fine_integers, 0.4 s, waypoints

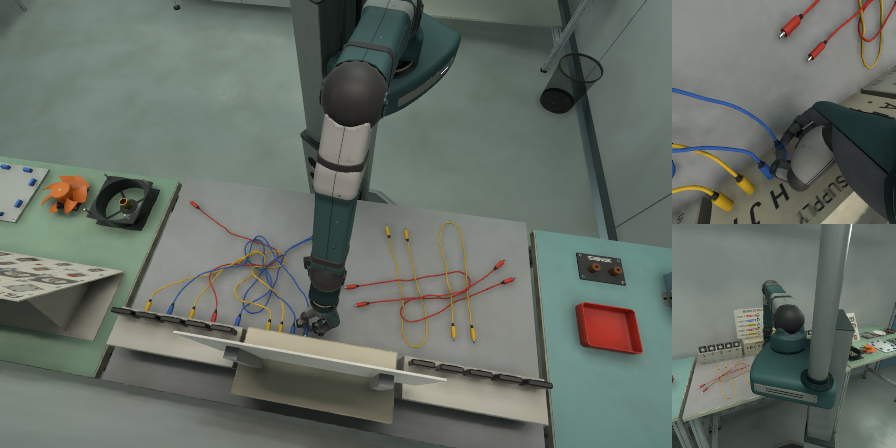R 324 -541 44, -21 -75 -63, 61 41 -68, 1, tips 18 33 107, 19 55 110, 7 45 63. Base. Camera 490 -578 943, -33 30 -90, 70 72 -1
32353,-54063,4359,10288,25550,-13010,134,1776,3347,10695,1929,5503,10953,660,4459,6303,0,0,0

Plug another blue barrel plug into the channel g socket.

33077,-55026,4515,10302,25525,-13072,0,1875,4652,9982,2194,3819,9659,663,4466,6301,-5,0,5
